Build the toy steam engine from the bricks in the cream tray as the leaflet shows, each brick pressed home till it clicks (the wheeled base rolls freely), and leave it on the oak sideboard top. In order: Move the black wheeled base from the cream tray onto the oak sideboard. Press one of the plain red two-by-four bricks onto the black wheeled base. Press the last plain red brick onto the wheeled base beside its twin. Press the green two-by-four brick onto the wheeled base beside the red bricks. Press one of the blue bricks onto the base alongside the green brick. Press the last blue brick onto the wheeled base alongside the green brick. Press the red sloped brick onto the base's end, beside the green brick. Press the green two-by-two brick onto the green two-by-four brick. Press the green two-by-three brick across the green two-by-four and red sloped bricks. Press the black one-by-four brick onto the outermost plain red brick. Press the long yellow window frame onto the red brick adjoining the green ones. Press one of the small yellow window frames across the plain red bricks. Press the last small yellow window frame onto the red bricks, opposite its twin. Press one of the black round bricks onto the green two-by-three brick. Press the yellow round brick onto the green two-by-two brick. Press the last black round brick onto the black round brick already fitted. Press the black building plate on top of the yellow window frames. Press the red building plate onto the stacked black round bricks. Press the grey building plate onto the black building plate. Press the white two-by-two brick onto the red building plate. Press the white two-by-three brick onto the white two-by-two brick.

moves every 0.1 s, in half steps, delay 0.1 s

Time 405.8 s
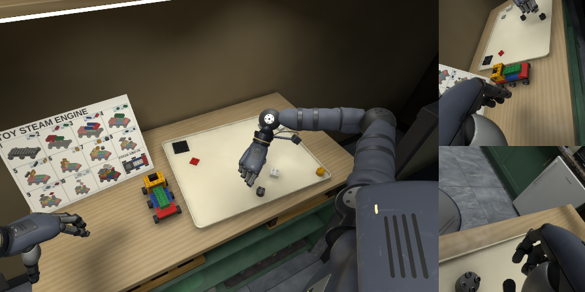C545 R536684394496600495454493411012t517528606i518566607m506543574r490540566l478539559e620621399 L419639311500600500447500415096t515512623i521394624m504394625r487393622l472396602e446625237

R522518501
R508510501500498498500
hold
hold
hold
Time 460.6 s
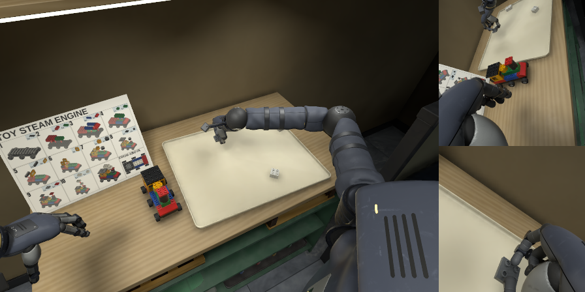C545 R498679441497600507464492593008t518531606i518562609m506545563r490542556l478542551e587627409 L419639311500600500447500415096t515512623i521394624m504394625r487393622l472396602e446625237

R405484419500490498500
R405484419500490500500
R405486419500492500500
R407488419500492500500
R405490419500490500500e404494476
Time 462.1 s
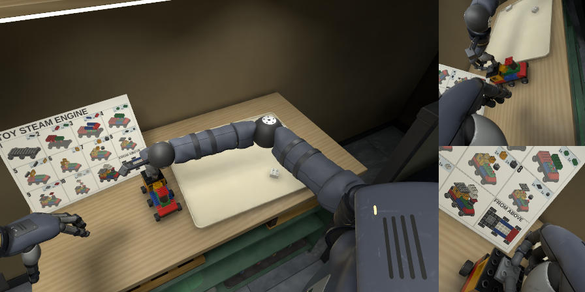C545 R445676397497600506448493585008t518531607i518562608m506545563r490542556l478542551e538629397 L419639311500600500447500415096t515512623i521394624m504394625r487393622l472396602e446625237

R502502502500498502500r500500501l500500501
R504506501500494502500m500500501
R504508503500494502500r500500501
R502506502
hold
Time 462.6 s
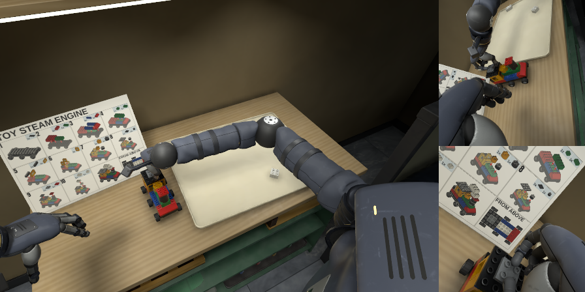C545 R446677397495600507446492583008t518530607i518562608m506545564r490542557l478542552e539630398 L419639311500600500447500415096t515512623i521394624m504394625r487393622l472396602e446625237

R498504498t500504498
R500506500i501496498
R502510500i501495498e500498500
R502524500t500505498i501494498r500500499e500500500
R502538502i501493497m500500499e498514498
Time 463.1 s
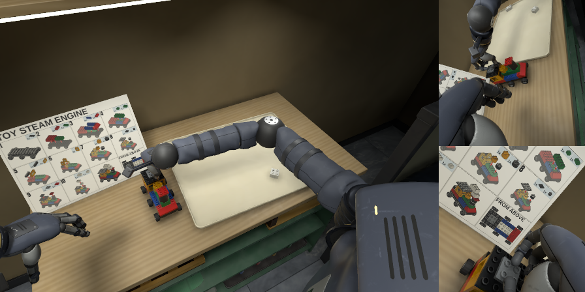C545 R446677397495600507446491584008t518531607i518562608m506545564r490542557l478542552e540629398 L419639311500600500447500415096t515512623i521394624m504394625r487393622l472396602e446624237

R502534502t500506498i501492497r500501499l501500499e502516500
R502532502t501506498i502490496
hold
hold
hold
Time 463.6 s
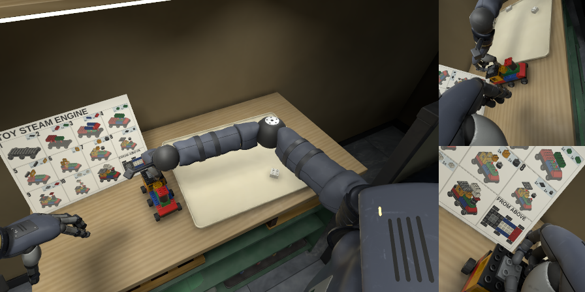C545 R446678397493600507446491584008t518532604i518564608m506545563r490543556l478542551e540630398 L419639310500600500447500415096t515512623i521394624m504394625r487393622l472396602e446625237

R500516502t500505499i501491497
R500502500500500498500t500502500i500497499
R500498502t500499500i500501500
R500494500500500498500t500498500i500502500
R500474500t500497500i500503500
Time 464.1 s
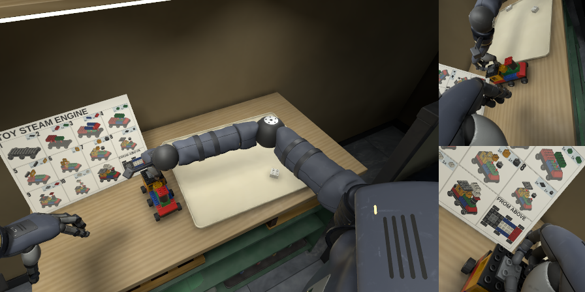C545 R446678397495600507446492584008t517531605i518564608m506545563r490543556l478542551e539630398 L419639311500600500447500415096t515512623i521394624m504394625r487393622l472396602e446625237

R500454498i500502500m500500501r500499501l500500501
R500456500m500499505r500498503l500499503
R500470500t500499501m500498507r500497504
R500484500m500499507r500499506l501498505
Rt500499501m500500506l500499503
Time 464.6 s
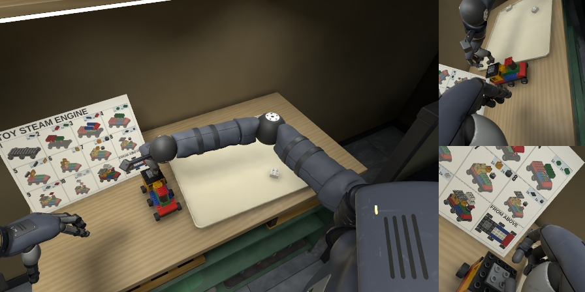C545 R446669397495600507446492584012t517528605i518566608m506543569r490540560l478541554e539626398 L419639311500600500447500415096t515512623i521394624m504394625r487393622l472396602e446625237

Rr500500504l500500503
Rl500500502
hold
Rt500497504i498504506
Rt500487514i497516515r500500501
Rt500475518i497530516l501499501
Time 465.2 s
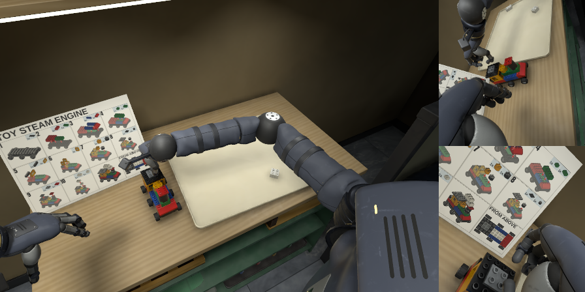C545 R446669397495600507446492584016t517526609i516570612m506543574r490540565l478540558e539626398 L419639311500600500447500415096t515512623i521394624m504394625r487393622l472396602e446625237

Rt499468512i499532508
Rt500475503i501520500m500500501r500500501l500500501
Rt498487498
Rt498494498
hold
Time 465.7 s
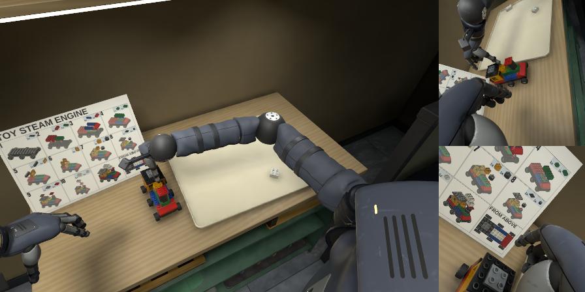C545 R446669397495600507446492584069t516490624i515605624m506543574r490540566l478539559e539626398 L419639311500600500447500415096t515512623i521394624m504394625r487393622l472396602e446625237

hold
R506498501t500502501i500497501
R531492504500494500500t500515502i500486502
R560488511500490500500t500517501i500484501e563488533
R591492517500484498500i500487500
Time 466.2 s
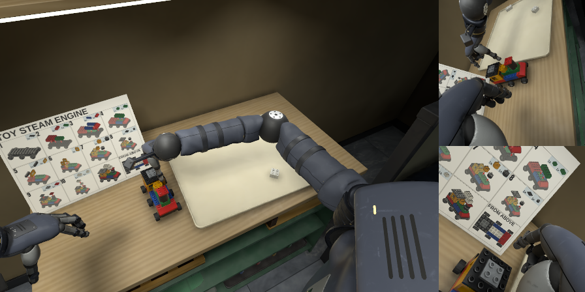C545 R452668398495600507443492581052t515501625i515592626m506543575r490540566l478539559e546625402 L418639311500600500447500415096t515512623i521394624m504394625r487393622l472396602e446625237

R611500518498480498500t500509500i500490500
R619508519496478499500t500504500i500496500
R619512519498478496500t500509500i500492500m500500498r500500498l501500499
R619514517498480496500t500504500i500496500m500500499r499500500l501500500
R619516517498480496500t500504500r499500500
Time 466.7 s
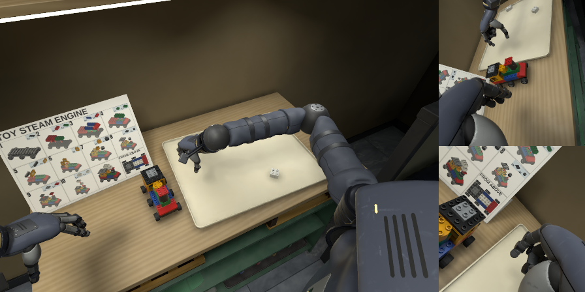C545 R484670403495600504428494569035t515512624i515580625m506543573r490540565l479539559e581626409 L419639311500600500447500415096t515512623i521394624m504394625r487393622l472396602e446625237

R619518519498478496500t500504500i500495500
R617518520498478498500t500501500i500501500m500500501r501500500
R617520520498478498500
R617520518498478496500i500503500
R617520518498480496500e623486436
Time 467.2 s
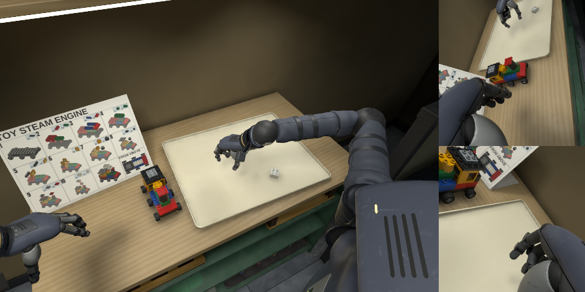C545 R516675408497600502415496553033t515514625i515580626m506543574r491540566l479539559e619623400 L419639311500600500447500415096t515512623i521394624m504394625r487393622l472396602e446625237

R615522518498480496500e612492428
R615526518498480498500
R613528518498480498500
R605530519500480496500
R591530515500482496500e547488442
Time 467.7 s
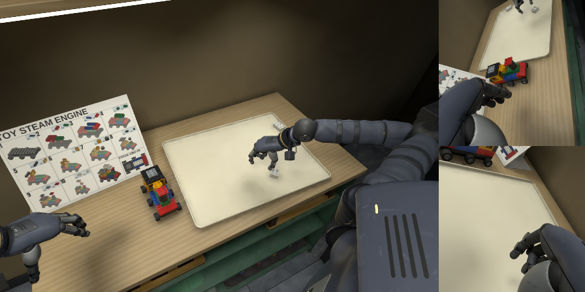C545 R547682412499600501407499536034t515514625i515581626m506543574r491540566l479539559e644619379 L419639311500600500447500415096t515512623i521394624m504394625r487393622l472396602e446625237

R564528510500488498500e529502460
R537522505500492498500e514504480
R517512504
R504504501
hold
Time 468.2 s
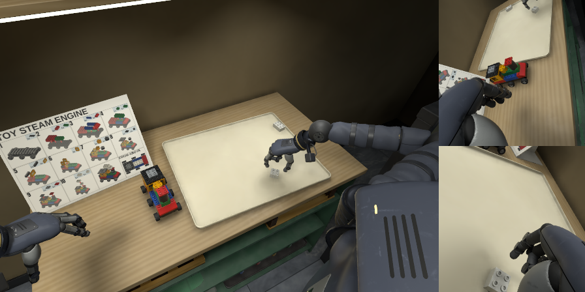C545 R557687414500600500405500530034t515514625i515581626m506543574r491540566l479539559e649619373 L419639311500600500447500415096t515512623i521394624m504394625r487393622l472396602e446625237

hold
R498520500t500505500i500496500
R498538500i500495500
R500540500t500505500i500495500
R500532500t500504500i500495500
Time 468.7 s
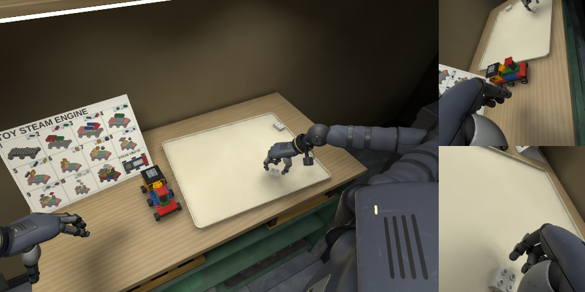C545 R556693414500600500405500530027t515518625i515576626m506543574r491540566l479539559e647619375 L419639311500600500447500415096t515512623i521394624m504394625r487393622l472396602e446625237

R500522500t500504500i500494500
R500514500t500504500i500494500
Rt500504500i500494500
R500502498t500505500i500494500
Rt500505500i500494500
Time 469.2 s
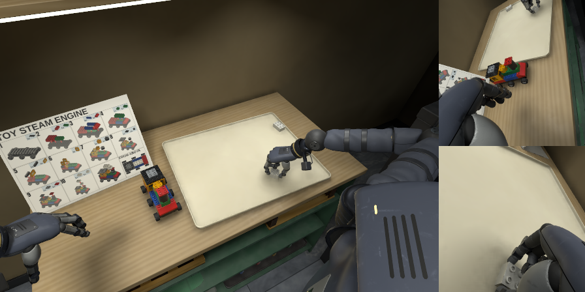C545 R556696414500600500405500530017t515523625i515568626m506543574r491540566l479539559e647619376 L419639311500600500447500415096t515512623i521394624m504394625r487393622l472396602e446625237

Rt500505499i500494499
Rt501516496i502483495m500500497r499500498l500500498
Rt502526491i504474489r499500497
R498496500t503530489i505471488m500500497l500500497
R487472496498496500500t503531489i506470488m500500497r500500497
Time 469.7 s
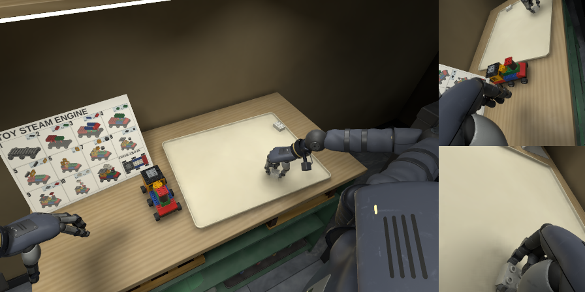C545 R556696414500600500405500530014t515525624i515565625m506543571r490540563l479539557e647619376 L419639311500600500447500415096t515512623i521394624m504394625r487393622l472396602e446625237

R468448488498492500500i505471488m500500497r500500497l501501498
R439436477500486500500m500500497l501501498e479508527
R414438470500480500500m500500497r500500497l500501498e462516547
R401446466500476500500
R395454463500474500500m500500497r500501497l500500498
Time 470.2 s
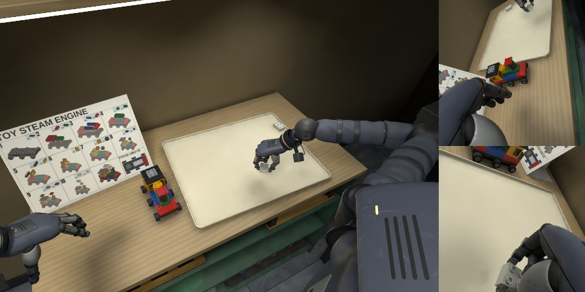C545 R538681407500600500401500515014t515525624i515566625m507544567r490540559l479540554e639621386 L419639311500600500447500415096t515512623i521394624m504394625r487393622l472396602e446625237

R392458461500474500500
R392464459500474500500m500500497r500501498l500501498
R392468459500474502500
R390470461500474502500
R388472460500474502500m500501499r500501499e383504547
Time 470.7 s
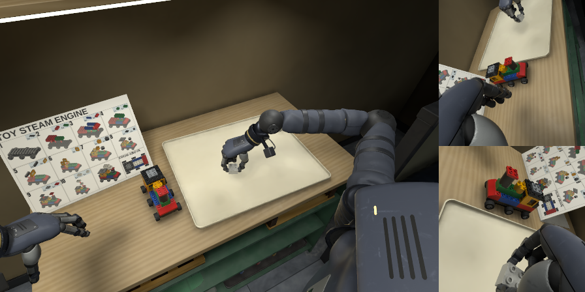C545 R509671397500600500400500490014t515525624i515566625m507544563r490541557l478541552e612625403 L419639311500600500447500415096t515512623i521394624m504394625r487393622l472396602e446625237

R388476460500474500500e378500537
R390478459500474500500e374496528
R390480459500472502500
R388482460500472502500
R390486459500474502500
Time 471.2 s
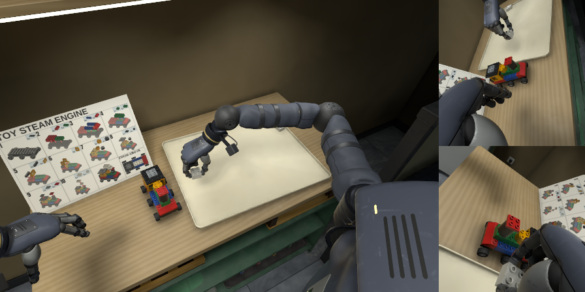C545 R478665386500600500406500465015t515525624i515566625m507545562r490542556l478541551e577624409 L419639311500600500447500415096t515512623i521394624m504394625r487393622l472396602e446625237

R399494462500476502500
R411500467500478502500
R436506476500486500500
R462510487500492502500
R485506494500496502500
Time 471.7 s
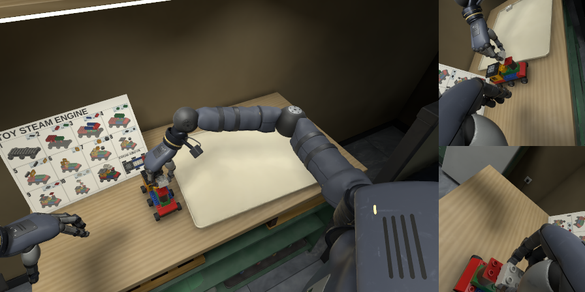C545 R457666378500600499414500450015t515525624i515566625m507545562r490542556l478541551e554626405 L419639311500600500447500415096t515512623i521394624m504394625r487393622l472396602e446625237

R498502498
hold
R500500500
hold
R500504498502498500500
R500510496
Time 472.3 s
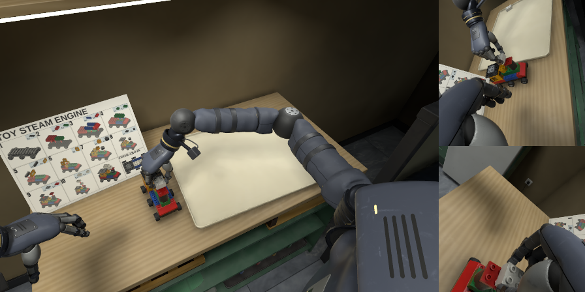C545 R456667378500600500414500449015t515525624i515566625m507545562r490542556l478541551e554626405 L419639311500600500447500415096t515512623i521394624m504394625r487393622l472396602e446625237

R502510498e498494500
R502508500e498494500
R500504500
R498502498
R500504500
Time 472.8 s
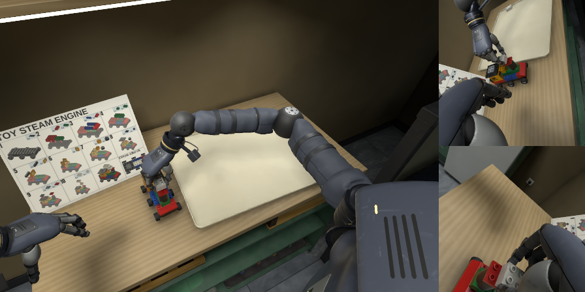C545 R456668378500600500414500448015t515525624i515565625m507545562r490542556l478541551e553626405 L419639311500600500447500415096t515512623i521394624m504394625r487393622l472396602e446625237

R500506500
R500512500
R502516500500498498500
hold
R500512502
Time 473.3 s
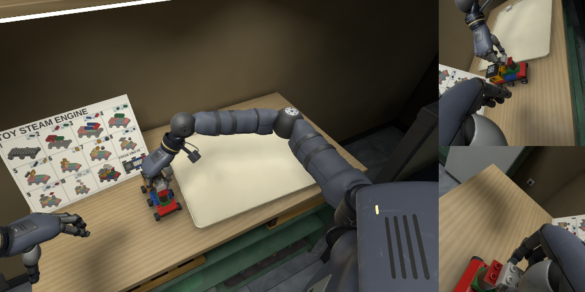C545 R457669378500600500415500448015t515526624i515566625m507545562r490542556l478541551e553626405 L419639311500600500447500415096t515512623i521394624m504394625r487393622l472396602e446625237

hold
hold
R500504500t501523493i504477492r500501500
R500500500t500508498i501492498
R500498500500500500500t500499500i500501500r500499500
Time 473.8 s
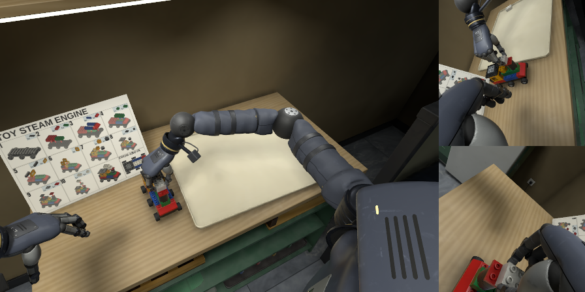C545 R456669378500600500415500448016t515525624i515566625m507545562r490543556l478541551e553626405 L419639311500600500447500415096t515512623i521394624m504394625r487393622l472396602e446625237

Rt500498500i500502500r500499500
R500498500t500497500i500503500
R500494502t500497500i500504500
R505472505500502500500t500490500i500511500m500499505r500500503l500499501
R516450514500506500500t500484500i500518500m500498507r500499504l501498505
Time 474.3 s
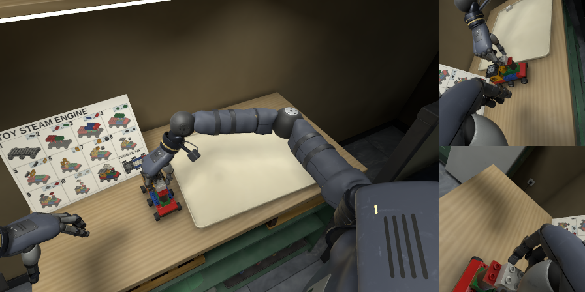C545 R457667378500600500414500448025t515519625i515573626m507544564r490541557l478541552e554625405 L419639311500600500447500415096t515512623i521394624m504394625r487393622l472396602e446625237

R545460541500518500500t500486500i500515500m500498507r500499507
R575484569500528500500m500500506l500499503
R589498584500532500500m500501505r500500504l500500502e605494519
R591504585500534500500l500500502e606494513
R587508582500534500500r500500502e603500505
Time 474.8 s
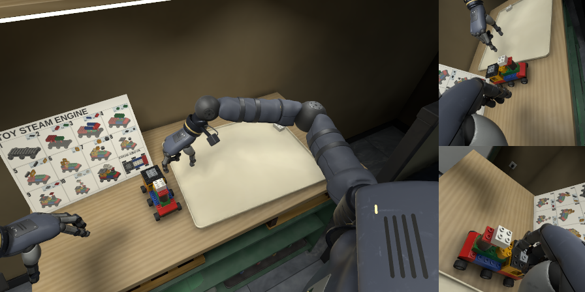C545 R476662396500600500404500471046t515505625i515588626m507543574r490540565l478539557e577623409 L419639311500600500447500415096t515512623i521394624m504394625r487393622l472396602e446625237

R587510580500532498500l500500502e596502498
R587512580500532498500
R587512582500534500500
R587512584500534500500
R589512582500532500500
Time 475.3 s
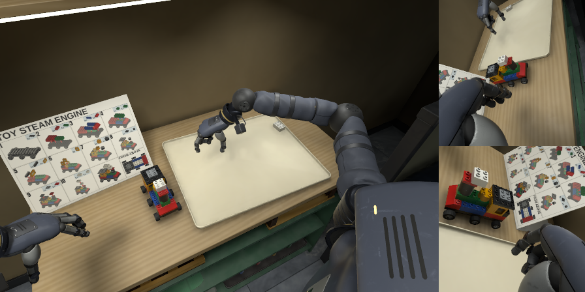C545 R500665418500600500400500503046t515505625i515588626m507543574r490540566l478539559e602624407 L419639311500600500447500415096t515512623i521394624m504394625r487393622l472396602e446625237

R587514582500532500500
R587516582500534498500
R587516582500534498500
R587516582502532500500
R587516582502532500500
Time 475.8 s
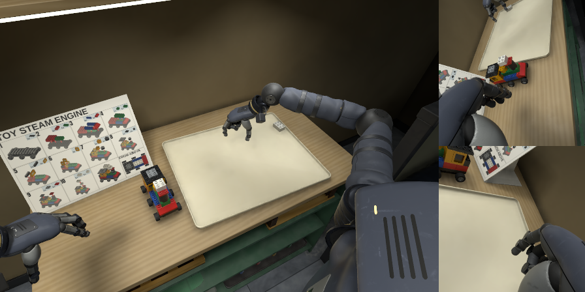C545 R524669441500600500406500533046t515505625i515588626m507543574r490540566l478539559e619624400 L419639311500600500447500415096t515512623i521394624m504394625r487393622l472396602e446625237

R587518580500532500500
R587520580500534500500
R587522582500534500500
R587522582502532500500e517504490 Le498500500
R587524580502532498500e511506495
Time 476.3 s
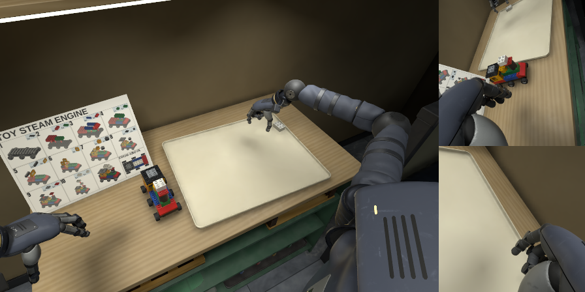C545 R548675463500600500420500561046t515505625i515588626m507543574r490540566l478539559e626623396 L419639311500600500447500415096t515512623i521394624m504394625r487393622l472396602e446625237

R585526580502532500500
R582528578500532500500
R578532573500530500500
R566532562502526500500
R544532543502518498500
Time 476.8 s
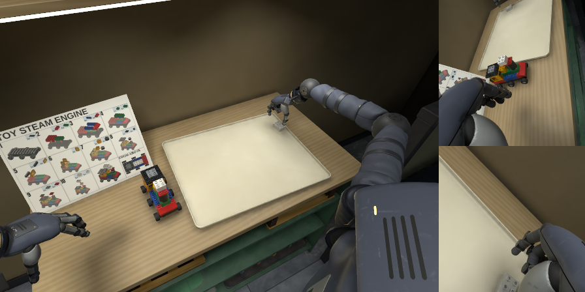C545 R570683483499600500441500581046t515505625i515588626m507543574r490540566l478539559e625623396 L419639311500600500447500415096t515512623i521394624m504394625r487393622l472396602e446625237

R523526523502510498500
R509514509
hold
R500500498500500500500
hold
R500502500t500503500i501497500
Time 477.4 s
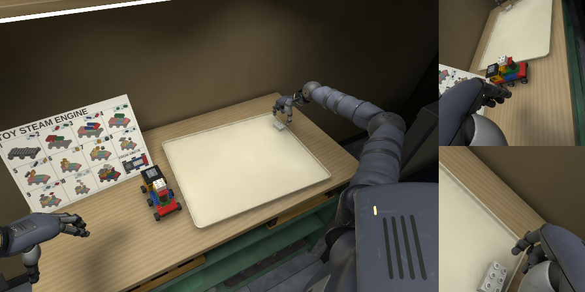C545 R573686486500600500445500583046t515505625i515588626m507543574r490540566l478539559e623624397 L419639311500600500447500415096t515512623i521394624m504394625r487393622l472396602e446625237

R500510500t500504500i501496500
R498520500t500504500i500496500
R498524500t500504500i500496500
R500524500t500504500i500496500
R500526500i500495500
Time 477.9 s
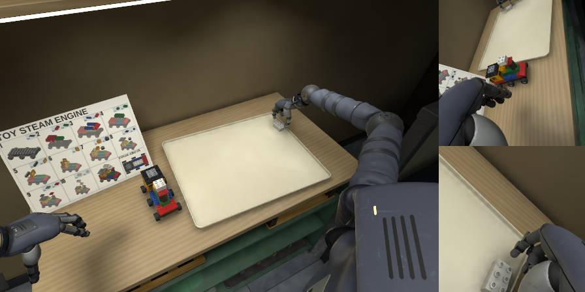C545 R573692486500600500444500583037t515511625i515582626m507543574r490540566l478539559e622624398 L419639311500600500447500415096t515512623i521394624m504394625r487393622l472396602e446625237

R500528498t500503500i500495500
R500522498t500503500i500495500
R500516500t500504500i500495500
Rt500504500i500495500
Rt500499500i500494500
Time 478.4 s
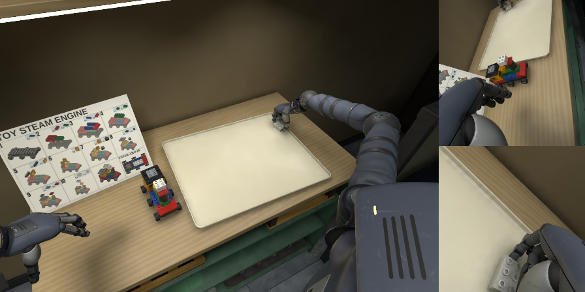C545 R573697486500600500445500583030t515515625i515575626m507543574r490540566l478539559e621625399 L419639311500600500447500415096t515512623i521394624m504394625r487393622l472396602e446625237

Rt500503499i500496499
Rt501509499i501493498m500500498r500500498l501500498
Rt501514498i501491498m500500497r500500497
Rm500500497l501501497
R500498496i501489498m500500497r500500497
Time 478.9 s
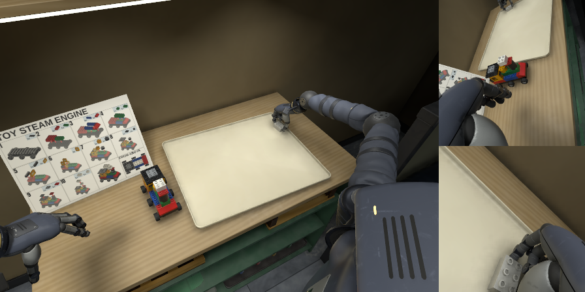C545 R573697486500600500445500583028t515516624i515574625m507544571r491540563l479540557e621625399 L419639311500600500447500415096t515512623i521394624m504394625r487393622l472396602e446625237

R498486482i501488498m500500497r500500497l500500498
R495474460m500500497l500500498
R493478430m500500497r499500497l500500498e556488465
R491488408e561484456
R488498405m500500497r500501497l500501498e551482459
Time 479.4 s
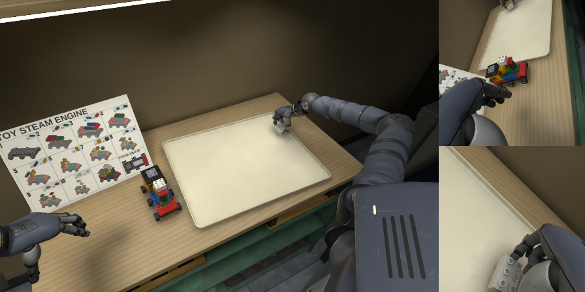C545 R571693472500600501445500583028t515516624i515574625m507544567r490540559l479540554e632622392 L419639311500600500447500415096t515512623i521394624m504394625r487393622l472396602e446624237

R487504415e538484467
R491510441e524494479
R494512465m500501498r500501499l500501498
R498512484
R501512494
